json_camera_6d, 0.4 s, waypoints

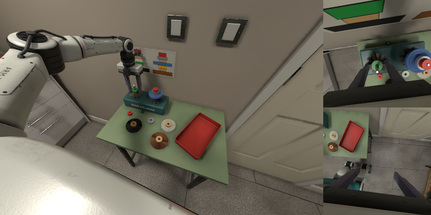R 383 91 151, 0 67 74, 93 28 -25, 128. L -169 -115 686, 0 67 74, 95 24 -22, 61. Base. Head 22 48. Camera 546, 0 -67 -74
{"right": {"position": [0.383, 0.091, 0.151], "rotation": [0.377, -0.684, 0.624, 0.926, 0.279, -0.254], "gripper": 0.128}, "left": {"position": [-0.169, -0.115, 0.686], "rotation": [0.321, -0.700, 0.638, 0.947, 0.237, -0.217], "gripper": 0.061}, "base": [0.000, 0.000, 0.000], "head": [0.387, 0.831]}

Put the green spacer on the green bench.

{"right": {"position": [0.383, 0.091, 0.151], "rotation": [0.377, -0.684, 0.624, 0.926, 0.279, -0.254], "gripper": 0.128}, "left": {"position": [-0.169, -0.115, 0.686], "rotation": [0.321, -0.700, 0.638, 0.947, 0.237, -0.217], "gripper": 0.019}, "base": [0.000, 0.000, 0.000], "head": [0.387, 0.830]}
